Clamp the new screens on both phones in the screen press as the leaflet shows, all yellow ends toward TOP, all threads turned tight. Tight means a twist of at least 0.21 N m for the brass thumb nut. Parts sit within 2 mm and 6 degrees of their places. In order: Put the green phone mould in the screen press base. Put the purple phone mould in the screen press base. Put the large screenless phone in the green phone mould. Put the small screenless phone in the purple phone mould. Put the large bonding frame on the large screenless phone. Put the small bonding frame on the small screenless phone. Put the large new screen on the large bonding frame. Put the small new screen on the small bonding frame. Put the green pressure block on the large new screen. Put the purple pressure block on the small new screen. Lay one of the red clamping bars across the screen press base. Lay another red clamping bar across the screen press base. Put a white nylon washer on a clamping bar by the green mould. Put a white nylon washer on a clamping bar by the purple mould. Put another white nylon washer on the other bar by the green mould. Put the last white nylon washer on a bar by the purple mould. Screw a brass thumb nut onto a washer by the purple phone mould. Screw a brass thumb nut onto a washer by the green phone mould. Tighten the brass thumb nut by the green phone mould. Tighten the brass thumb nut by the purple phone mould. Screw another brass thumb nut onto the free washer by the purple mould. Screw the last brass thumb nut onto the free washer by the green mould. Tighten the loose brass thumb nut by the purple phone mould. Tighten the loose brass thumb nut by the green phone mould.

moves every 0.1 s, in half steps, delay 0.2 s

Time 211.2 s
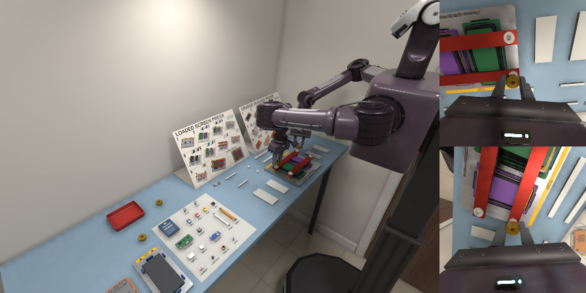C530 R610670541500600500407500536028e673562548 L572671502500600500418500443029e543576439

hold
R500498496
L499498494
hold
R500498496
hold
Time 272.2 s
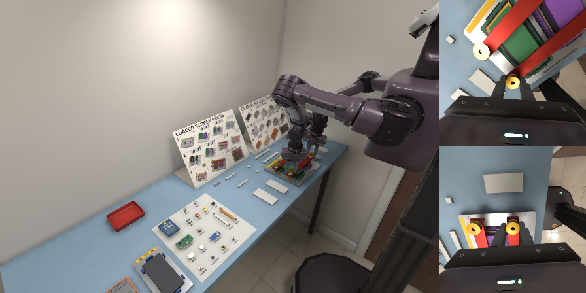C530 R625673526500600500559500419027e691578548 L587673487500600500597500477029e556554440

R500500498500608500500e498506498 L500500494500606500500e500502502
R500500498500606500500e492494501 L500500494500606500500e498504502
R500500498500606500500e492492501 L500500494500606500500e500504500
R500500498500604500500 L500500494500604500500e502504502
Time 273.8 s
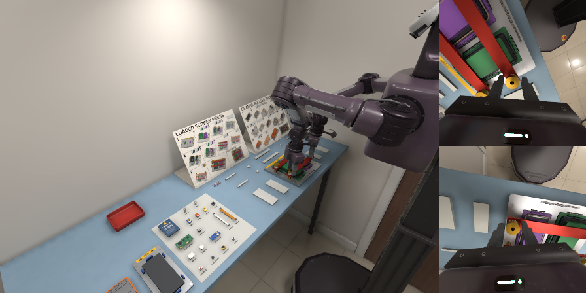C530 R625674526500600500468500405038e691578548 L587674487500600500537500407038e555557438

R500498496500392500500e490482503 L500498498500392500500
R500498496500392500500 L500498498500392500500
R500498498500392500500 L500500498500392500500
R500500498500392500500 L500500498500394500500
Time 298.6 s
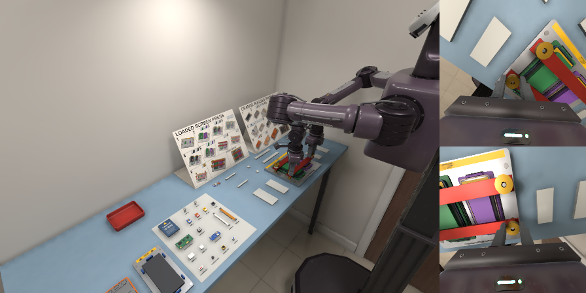C530 R625675526500600500588500548027e688573548 L587675487500600500535500594029e552565435

R500498498500604500500e500514498 L502498494502604500500
R500498498500604500500 L502498494502606500500
R500498498500604500500 L500498494500606500500
R500498498500604500500 L500498494500604500500e513482513
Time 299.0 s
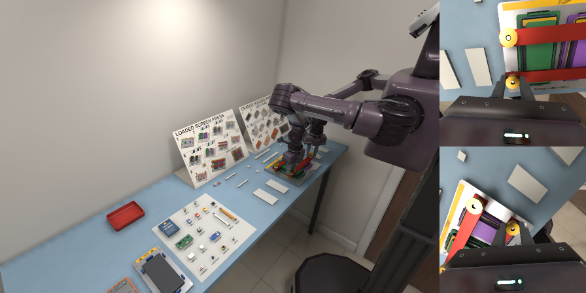C530 R626675526500600500596500471027e690576548 L587675487500600501592500540029e554558438

R500498498500604500500e498512498 L500498494500604502500e502498504
R500498498500602500500 L500498494500602502500e502502502
R500498498500586500500 L500498494500586500500e504502504
R500498498500568500500 L500498496500566500500e502506502
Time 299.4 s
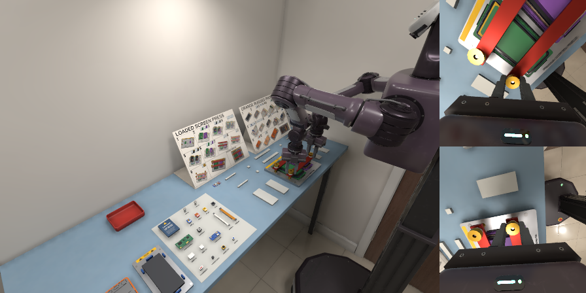C530 R626675526500600500546500411027e691579548 L587675487500600501593500462029e556555440

R498498498500540500500 L502498498500538500500
L502498496500514500500
hold
hold
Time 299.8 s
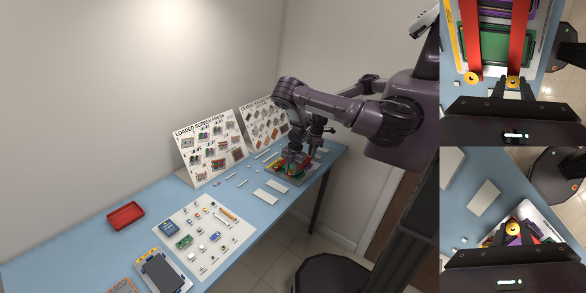C530 R626675526500600500508500400028e691581547 L587675487500600500570500429029e556555440

L502500496500518500500
L502500498500534500500
L502498498500540500500e496506498
L500498496500538500500
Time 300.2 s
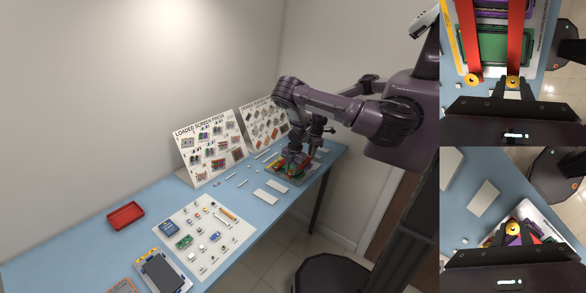C530 R626675526500600500507500400028e691581547 L587675487500600500563500422028e557554441

L500498496500522500500
L500498496500510500500
hold
hold
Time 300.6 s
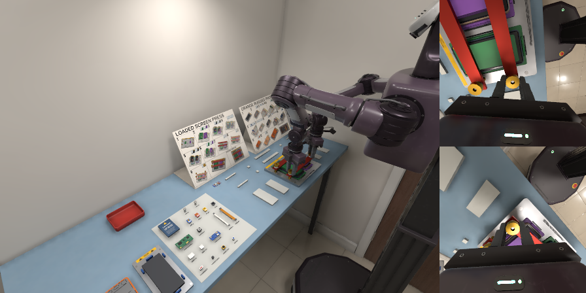C530 R626675526500600500507500400028e691581547 L587675487500600500546500411027e556555440

R500498498500502500514 L500498496500502500515
hold
hold
hold
hold
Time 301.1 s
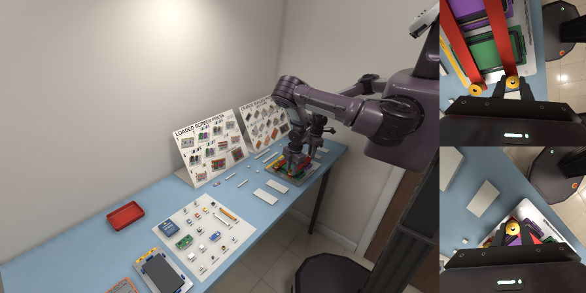C530 R625675526500600500507500400039e691581547 L587675487500600500545500411027e556555440

hold
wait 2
L500500498
hold
hold
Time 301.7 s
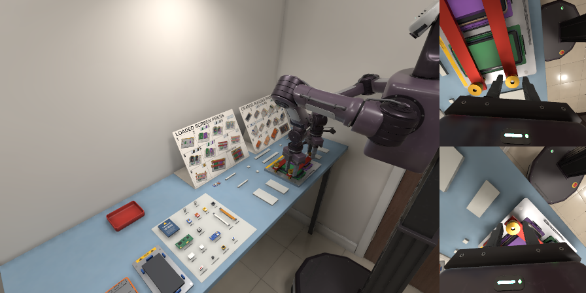C530 R625675526500600500506500400042e691581547 L587675487500600500544500410042e556555440

hold
R500492498 L500490496
R500482498500500500518e492482503 L500478496500500500518
R498468498e490470505 L501462492
R496456500e491458507 L501450484
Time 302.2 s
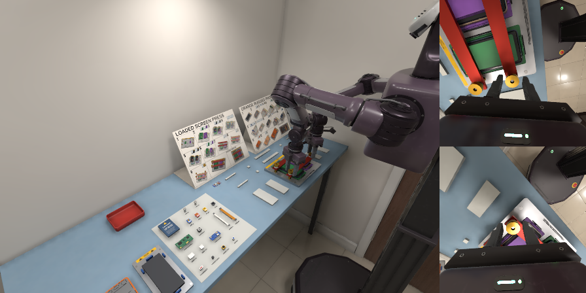C530 R625673526500600499506499400042e691579548 L587673487500600500544500410042e556553440

R494446505e486452505 L502444470
R487438511e484442505 L503440458e479468458
R481436514e480436502 L504442448e478468450
R479438516e478438498 L505448442e482468450
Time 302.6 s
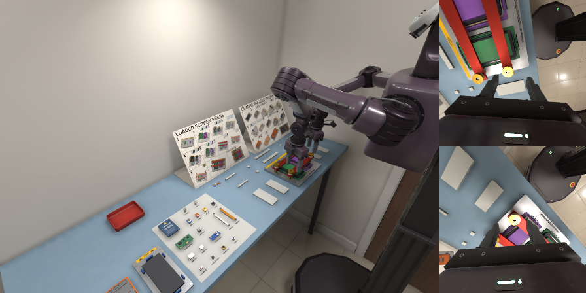C530 R624662528500600500506500400060e690568549 L587661481500600500544500410060e553545433

R481446516e480446496 L504452446e488468455
R485456515e482456495 L504460454e489472459
R489470511e484468495 L505472466
R494482505e490482497 L504482478
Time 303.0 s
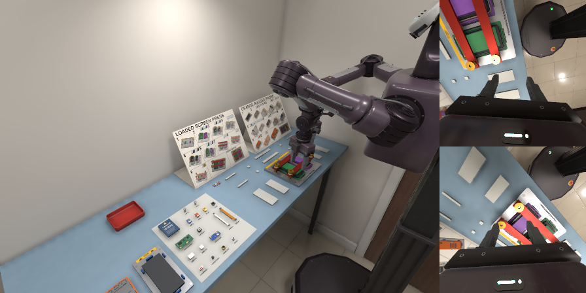C530 R619650532500600500506500400060e687555548 L588650470500600500544500410060e550538422

R498490502e490492497
L500498496
hold
hold
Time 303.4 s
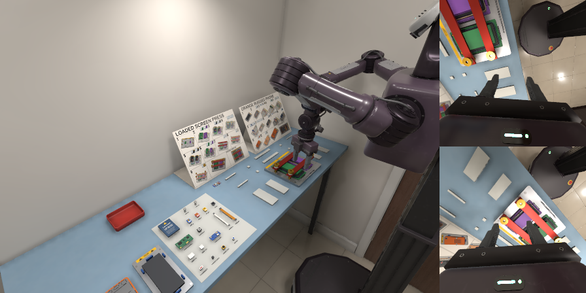C530 R618648533500600499506499400060e686552548 L588648467500600500544500410060e549537420

hold
hold
hold
hold
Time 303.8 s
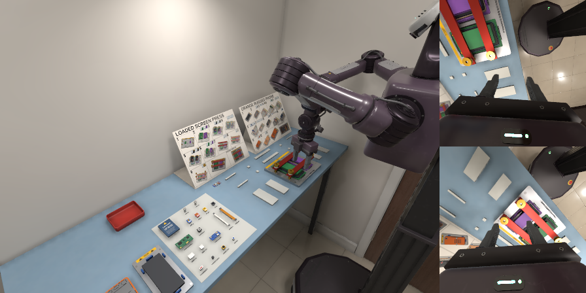C530 R618648533500600499506499400060e686553548 L588648467500600500544500410060e549537420

hold
hold
hold
hold
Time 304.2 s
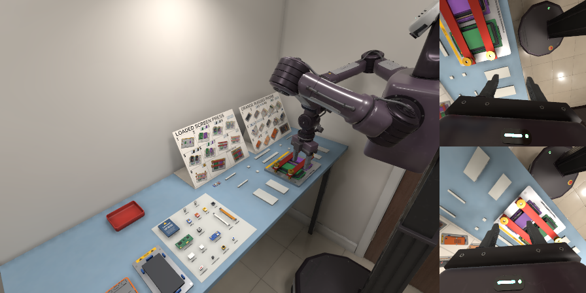C530 R618648533500600499506499400060e686553548 L588648467500600500544500410060e549537420

done
